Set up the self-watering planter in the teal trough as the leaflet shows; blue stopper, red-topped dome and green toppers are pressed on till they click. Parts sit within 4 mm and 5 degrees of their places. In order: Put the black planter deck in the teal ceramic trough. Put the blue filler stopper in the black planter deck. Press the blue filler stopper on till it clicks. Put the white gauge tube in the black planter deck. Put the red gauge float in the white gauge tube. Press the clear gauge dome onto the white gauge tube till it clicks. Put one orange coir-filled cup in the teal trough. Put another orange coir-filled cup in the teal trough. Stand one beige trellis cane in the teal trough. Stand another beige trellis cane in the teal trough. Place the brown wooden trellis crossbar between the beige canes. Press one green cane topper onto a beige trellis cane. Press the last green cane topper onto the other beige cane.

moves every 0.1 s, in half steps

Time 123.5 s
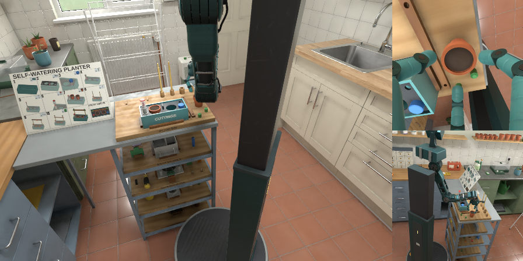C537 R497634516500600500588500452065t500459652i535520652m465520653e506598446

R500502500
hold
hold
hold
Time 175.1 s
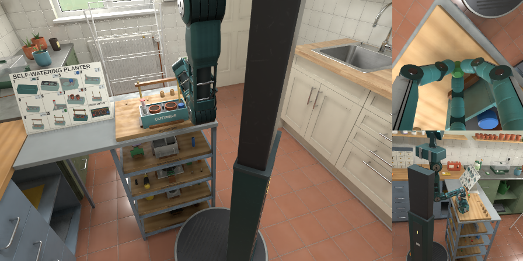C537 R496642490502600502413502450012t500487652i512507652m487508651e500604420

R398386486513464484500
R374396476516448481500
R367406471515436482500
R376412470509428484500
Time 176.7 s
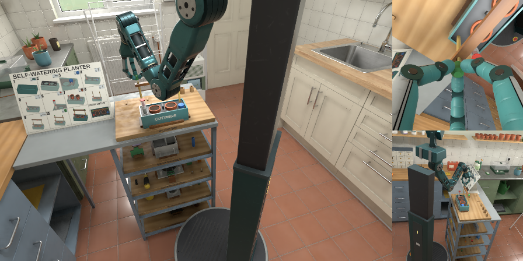C537 R429597489500600500540500408012t500487652i512507652m487508651e467590444

hold
hold
hold
R503504500
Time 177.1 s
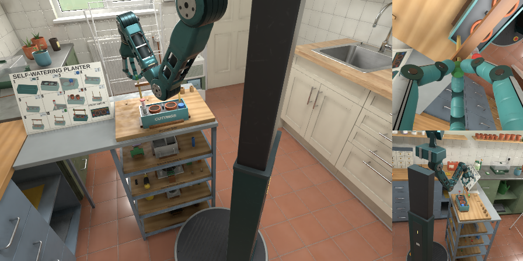C537 R429597489500600500540500408012t500487652i512507652m487508651e467591444

R507510503
R506514501
R503516500
R499516498
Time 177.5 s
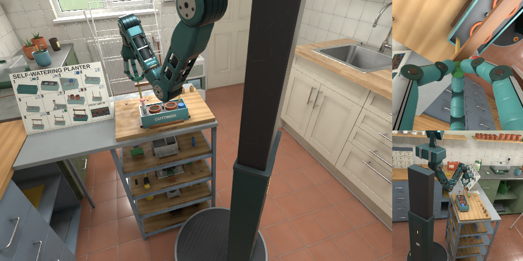C537 R430600489500600500540500408012t500487652i512507652m487508651e469592443

R496516498
R498510497
R499504498
hold
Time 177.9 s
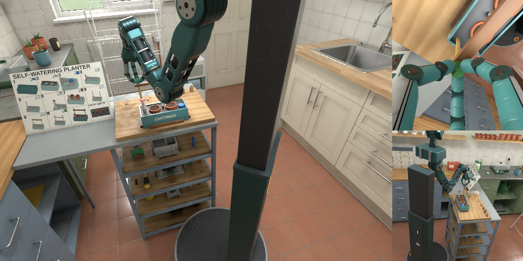C537 R429602489500600500540500408012t500487652i512507652m487508651e470593442

hold
R501506502t500519489i475486482m524486483
R501510502t500520488i473485480m525485482
R501514502i473485480
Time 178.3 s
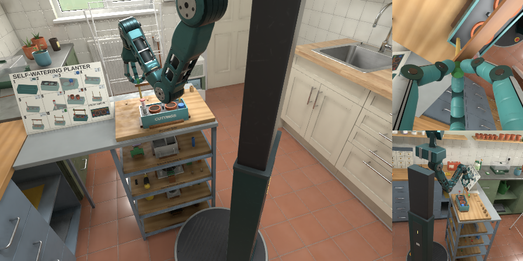C537 R430602489499600501540501408011t500487652i511507652m487508651e470593442

R500518500i473485480
R500522500
R500526500
hold
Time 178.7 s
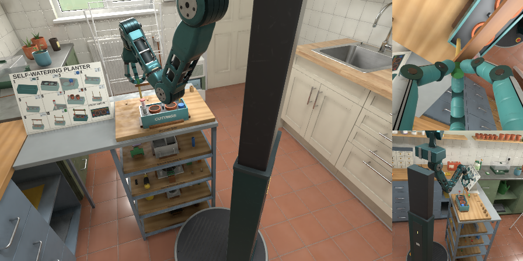C537 R430603489499600501540502408011t500487651i511506651m487508651e471593442

R500522500498500497500
R500516500
R497510500
R497504500
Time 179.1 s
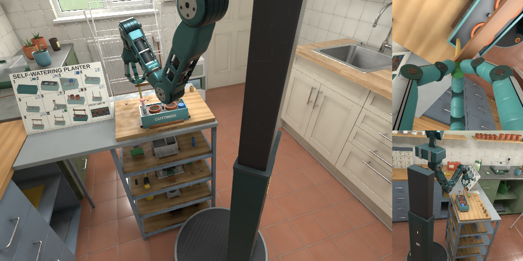C537 R430603489499600501540501408011t500487651i511506651m487508651e470593442

R500500500
R500498500
hold
R500500500
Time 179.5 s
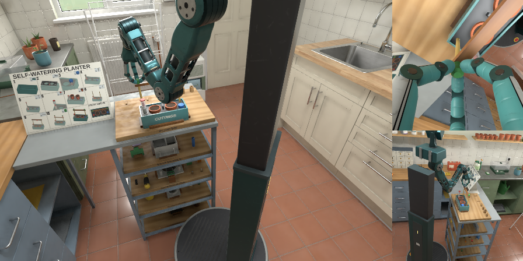C537 R429602489500600500540500408011t500487651i511506652m487508651e470593442

hold
hold
hold
Rt500514493i482490489m518490490
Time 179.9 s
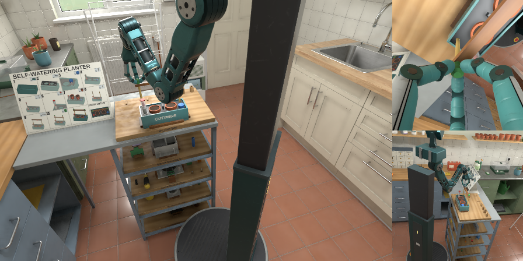C537 R430602489500600500540500408011t500487651i511506652m487508651e470593442

R500498500t500503499i495497498m504497498
Rt500499500i501500500m499500500
Rt500499500
Rt500498499i501501499m499501499
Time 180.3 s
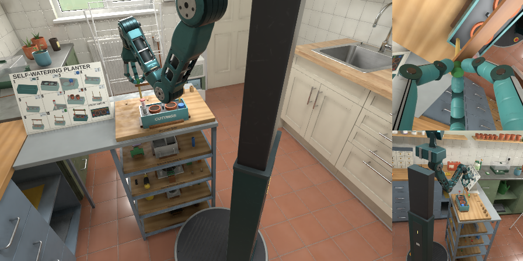C537 R430602489500600500540500408016t500485652i513508653m485509652e470593442

R500496500t500498499i501501499m498501499
R500478500t500493500i507504500m494504500
R495458503t500489501i511506500m490506501
R479448522m492504501
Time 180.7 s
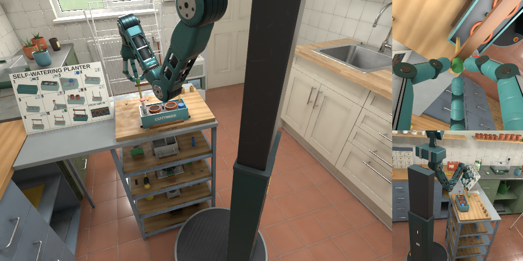C537 R429598489500600500540500408028t500478652i519511652m480512652e468591444

R463448538m496502501
R463458541t500498500
R471472532
R485486518
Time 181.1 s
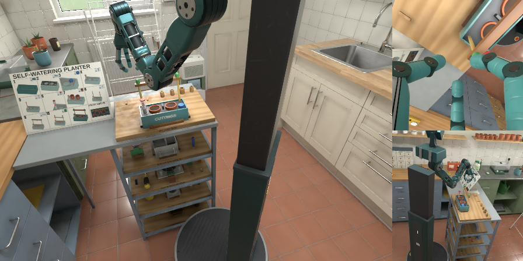C537 R422589496500600500540500408040t500472652i524514652m476514653e460583452

hold
hold
hold
hold
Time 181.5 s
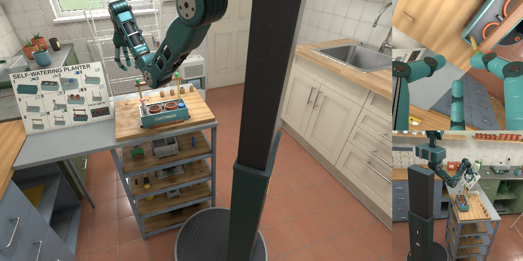C537 R422589497500600500540500408040t500472652i524514652m476514653e460582452

R498500501
hold
hold
hold
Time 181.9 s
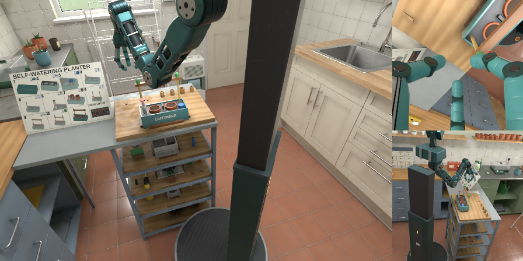C537 R422589497500600500540500408040t500472652i524514652m476514653e460582452

hold
hold
hold
hold
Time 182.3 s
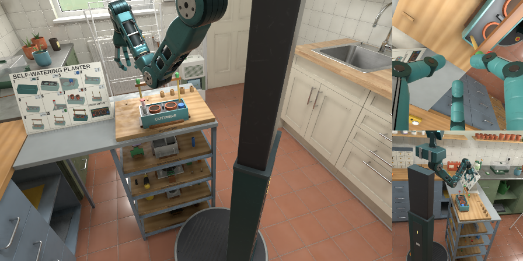C537 R422589497500600500540500408040t500472652i524514652m476514653e460582452

hold
hold
hold
hold
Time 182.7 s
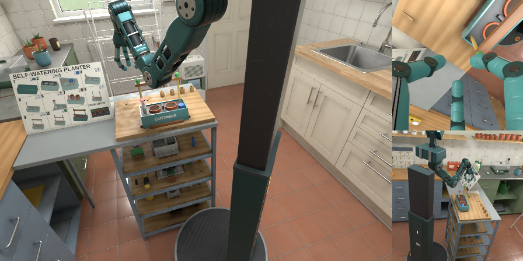C537 R422589497500600500540500408040t500472652i524514652m476514653e460582452

hold
hold
hold
hold
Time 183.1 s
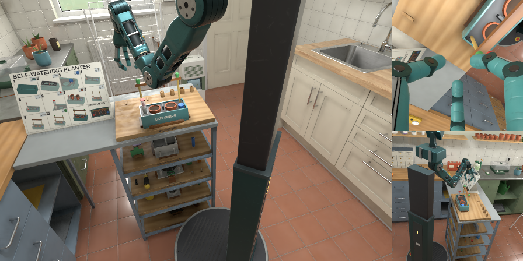C537 R422589497500600500540500408040t500472652i524514652m476514653e460582452

done
